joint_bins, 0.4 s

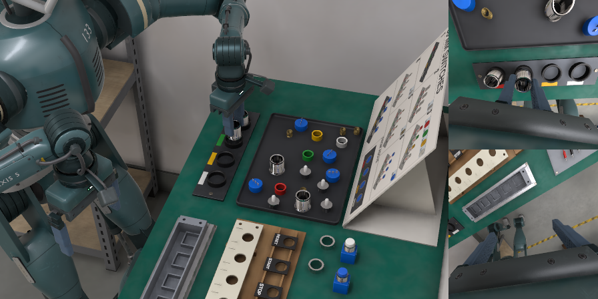R joints 107 59 -84 116 108 -104 60, 379 -243 240, 0 0 -100, 0 -100 0, 110. L joints 38 64 -42 133 74 -103 59, 325 263 59, 1 0 -100, 1 -100 0, 29. Torso joints 388. Base. Camera 1076 -783 1195, -44 58 -68, 82 57 -4

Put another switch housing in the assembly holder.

128 128 128 128 128 128 128 255 126 128 127 129 126 129 129 62 128 128 128 128
